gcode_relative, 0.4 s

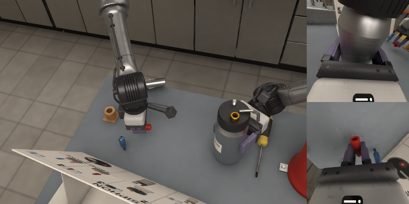R 616 -321 48, 1 0 -100, 96 27 1, 18. L 605 -58 91, 88 -47 -1, -47 -88 0, 78. Camera 1090 -32 843, -56 -27 -78, -33 94 -9

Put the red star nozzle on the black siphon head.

T1 G91 G1 X16.7 Y28.0 Z57.8 A-0.1 B0.3 C41.0 S8.5
T2 G91 G1 X0.0 Y0.0 Z0.0 A0.0 B0.0 C0.0 S66.0
